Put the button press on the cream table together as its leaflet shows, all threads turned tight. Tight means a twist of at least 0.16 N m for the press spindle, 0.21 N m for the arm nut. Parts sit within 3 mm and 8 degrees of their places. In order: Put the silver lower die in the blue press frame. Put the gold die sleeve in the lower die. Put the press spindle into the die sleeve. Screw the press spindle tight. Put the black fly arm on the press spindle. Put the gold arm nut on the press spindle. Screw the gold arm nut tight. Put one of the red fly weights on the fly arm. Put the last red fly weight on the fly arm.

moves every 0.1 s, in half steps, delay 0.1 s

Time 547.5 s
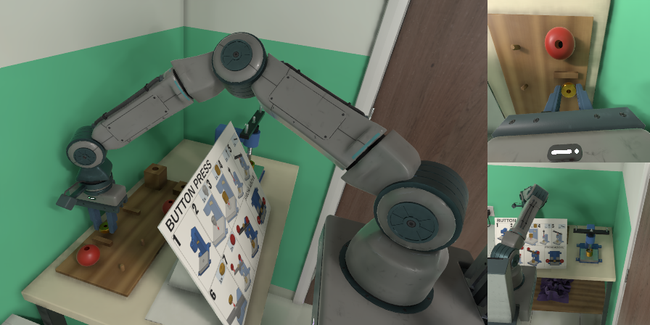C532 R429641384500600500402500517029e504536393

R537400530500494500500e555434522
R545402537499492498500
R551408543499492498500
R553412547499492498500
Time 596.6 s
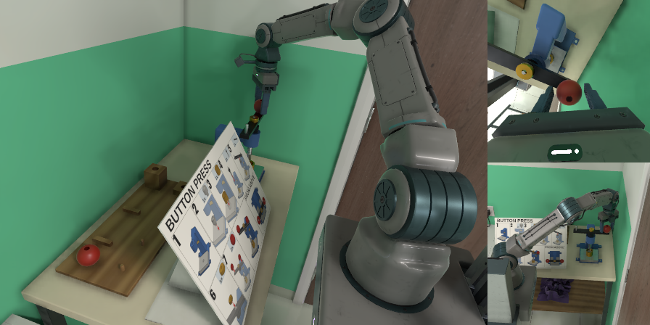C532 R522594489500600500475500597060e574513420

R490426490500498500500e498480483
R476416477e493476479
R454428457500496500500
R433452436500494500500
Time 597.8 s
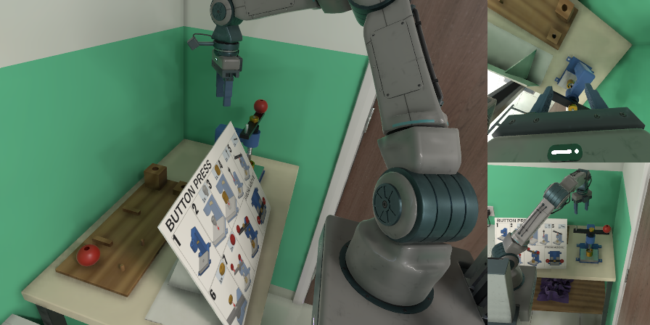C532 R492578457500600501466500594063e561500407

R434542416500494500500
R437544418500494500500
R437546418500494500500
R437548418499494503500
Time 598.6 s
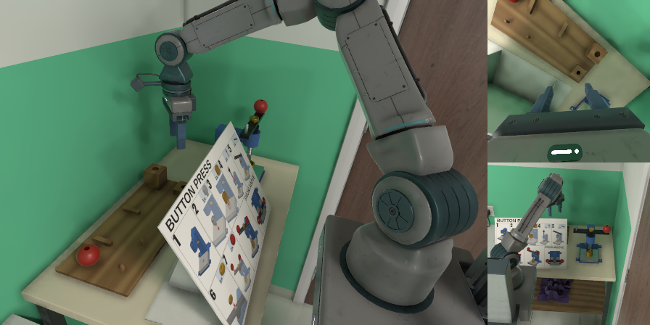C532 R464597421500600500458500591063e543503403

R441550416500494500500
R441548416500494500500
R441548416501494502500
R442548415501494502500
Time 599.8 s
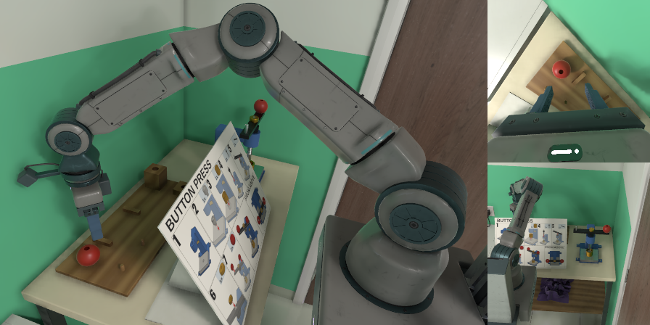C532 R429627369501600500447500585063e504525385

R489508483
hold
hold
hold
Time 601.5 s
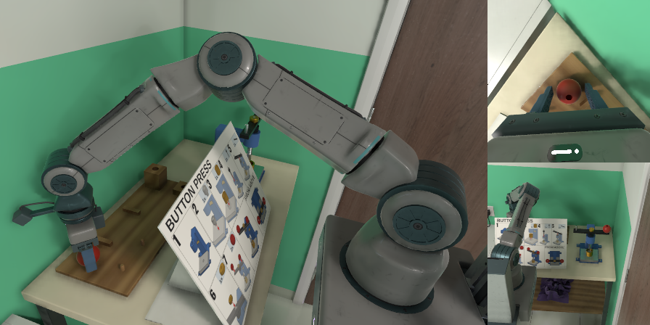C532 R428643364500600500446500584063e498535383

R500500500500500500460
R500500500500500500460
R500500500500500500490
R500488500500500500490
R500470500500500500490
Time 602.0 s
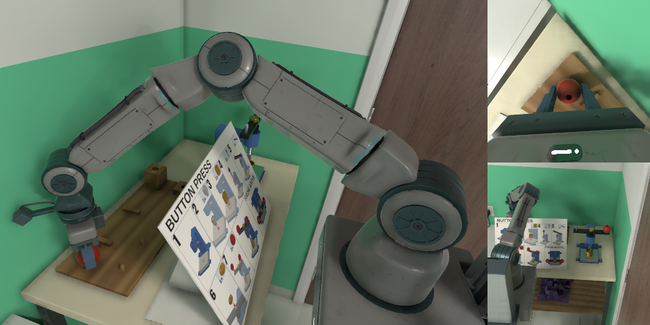C532 R428643364500600500446500584047e498535383

R507442508
R520416521
R534406538
R547412552
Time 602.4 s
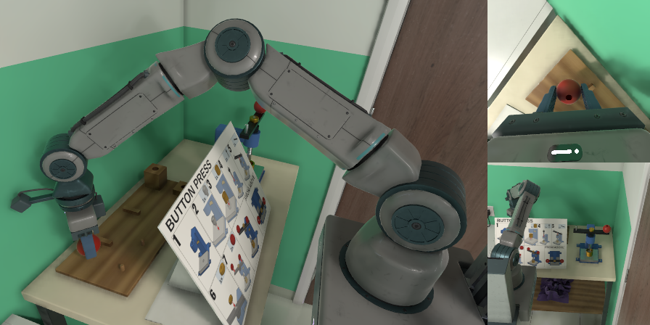C532 R429633365500600500446500584047e502528384

R555422559e566442537
R558428564
R562432569
R562432569
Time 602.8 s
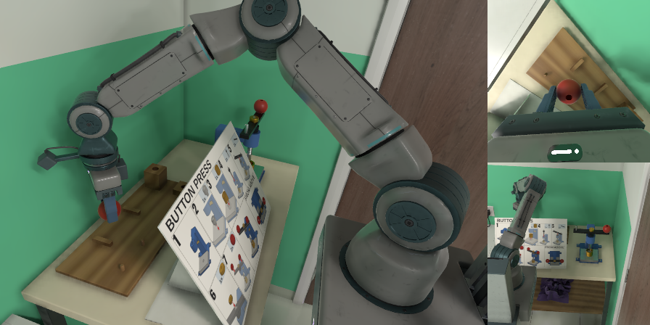C532 R439617377500600500446500584047e515515391

R562434569
R562434569499498498500
R562436569
R562436569e571464514
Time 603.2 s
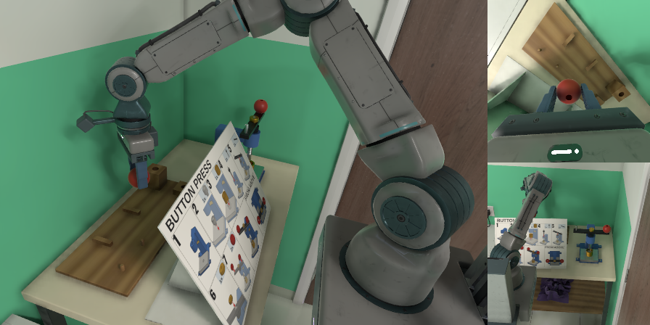C532 R450605390499600500446500584047e531504395

R562436569e569468510
R563436570e568468504
R563438570e565470499
R562438569e562474496
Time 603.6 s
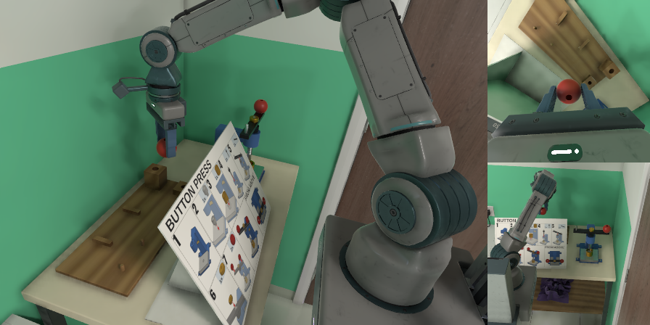C532 R465591406500600500445500583047e545497397

R563440570e557478496
R565440569e554480495
R568446570
R571452573
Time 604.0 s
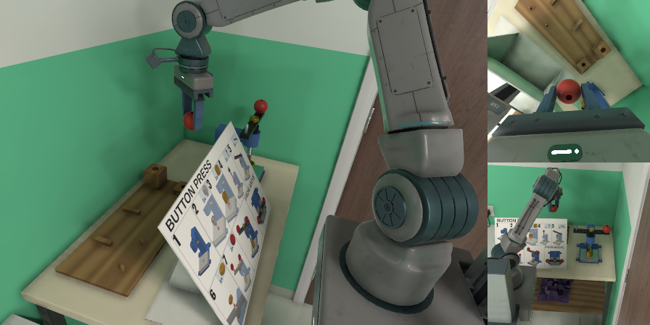C532 R478579420500600500445500583047e558492396

R576466573500498500500
R582480571
R580502563501498497500
R573526551
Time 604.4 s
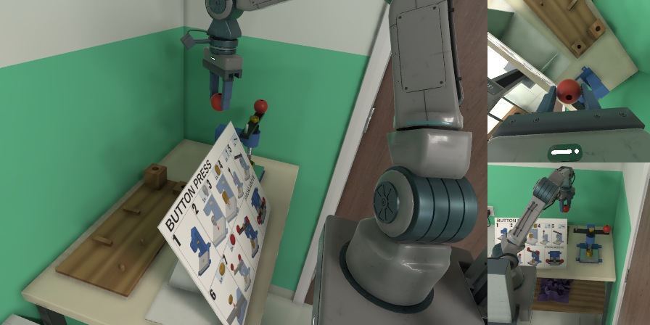C532 R493572436499600500444500583047e568489395

R558540535e532508517
R538536520500500500500e524508514
R520522507
hold
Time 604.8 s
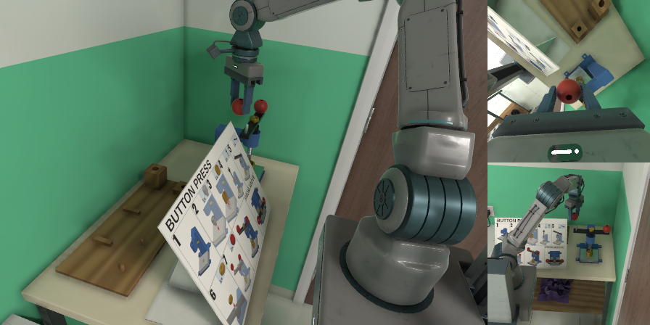C532 R505578444500600500444500583047e575490398

hold
R500498500
hold
hold
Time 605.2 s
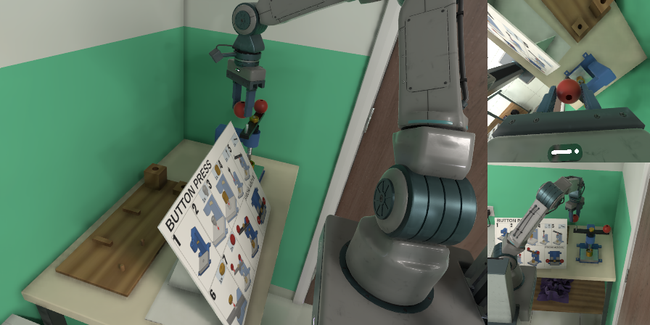C532 R506579444500600500443500582047e575491398

hold
R512506505
R522516511
R525522512
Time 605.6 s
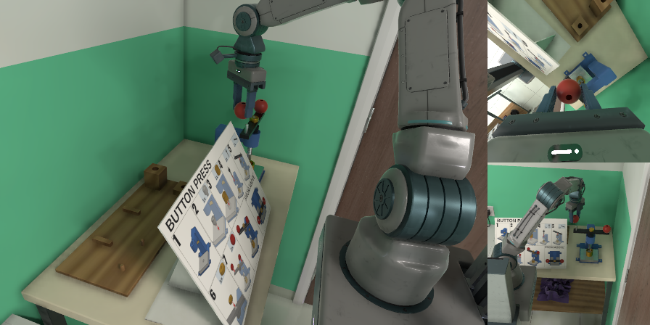C532 R506580444500600500443500582047e575491398

R518520508
R509514504
R504510500
R502510499
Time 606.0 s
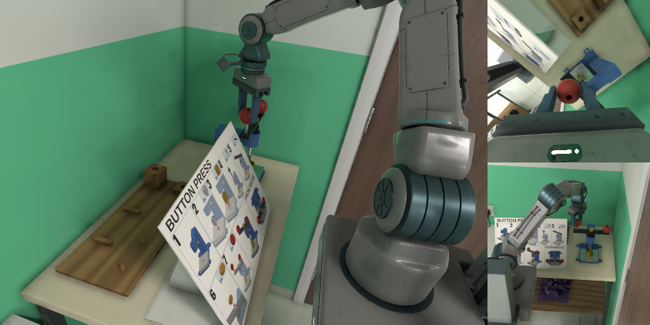C532 R510585446500600500444500583047e577492399

R499512498
R500514500
R500516500
R500518500
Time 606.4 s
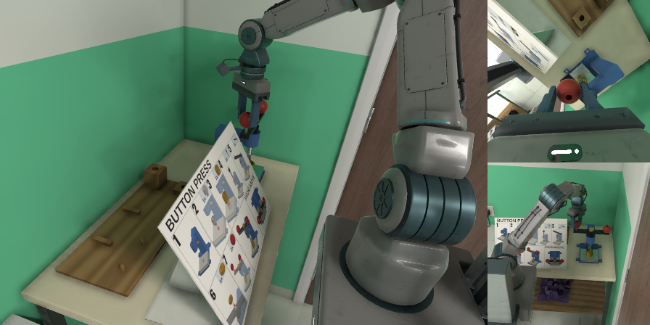C532 R511588446500600500444500583047e577492400

R500518500
R500518500
R502516499
R499510498
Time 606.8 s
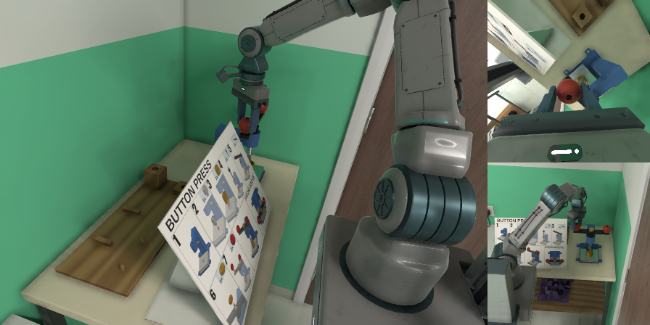C532 R510592446500600500444500583047e576494402

hold
hold
R500508500498498501513
hold
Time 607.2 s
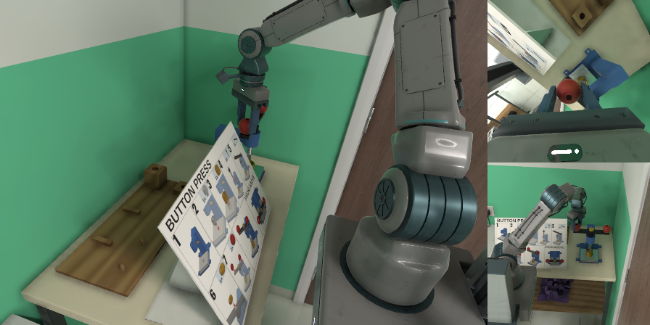C532 R510593446500600501444500583047e576494402

hold
hold
hold
hold
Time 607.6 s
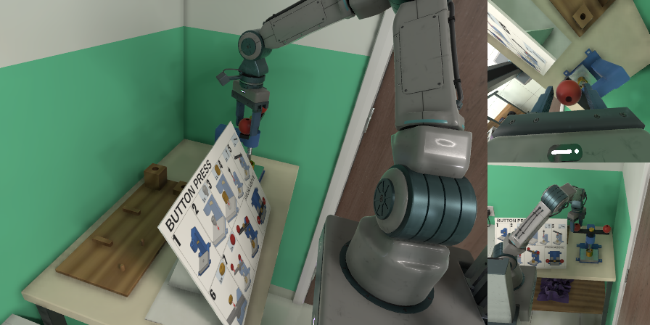C532 R510594446499600500443500582060e576494403

hold
R500478500
R500454500
R500424504
R500406512e507482476
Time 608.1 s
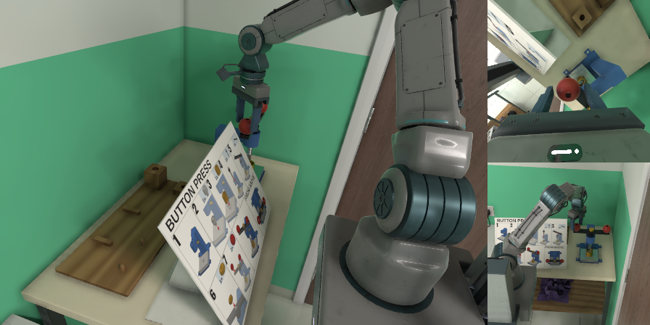C532 R510589447499600500443500582060e576493401

R498400526499502498500e504490486
R496412534e497500499
R495436532
R496460523
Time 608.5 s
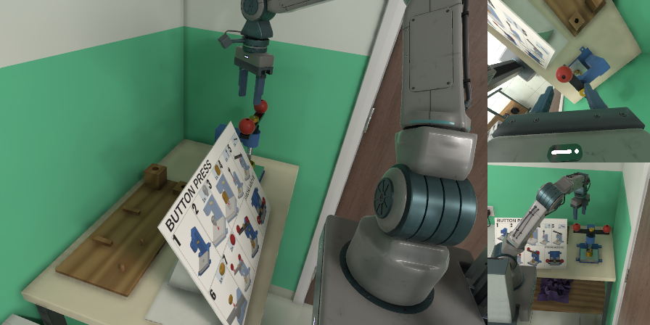C532 R510570451500600500443500583060e577490398

R500480512
hold
hold
hold
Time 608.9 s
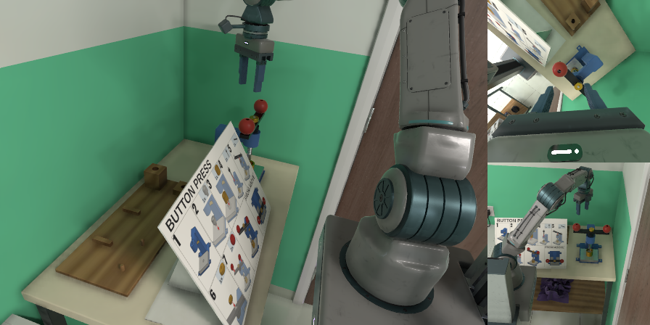C532 R510565454500600500443500582060e576491398

hold
hold
hold
hold
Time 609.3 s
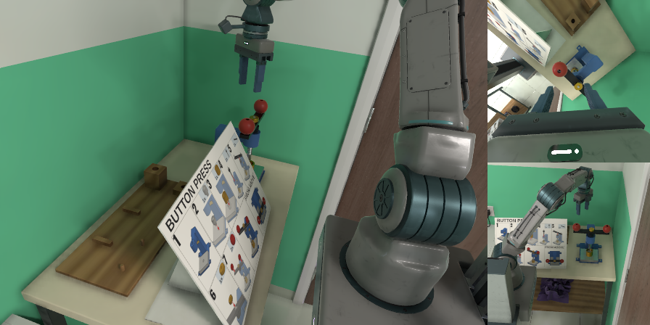C532 R510565454500600500443500582060e576491398

hold
hold
hold
hold
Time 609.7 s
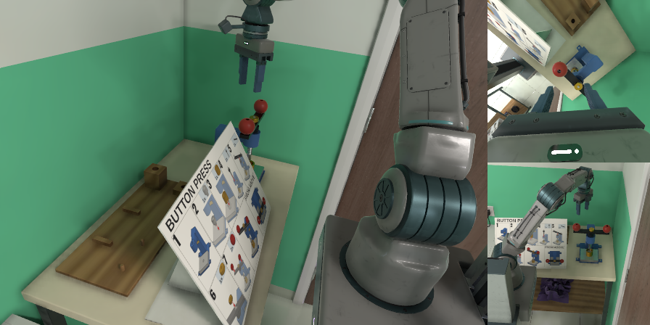C532 R510565454500600500443500582060e576491398

done
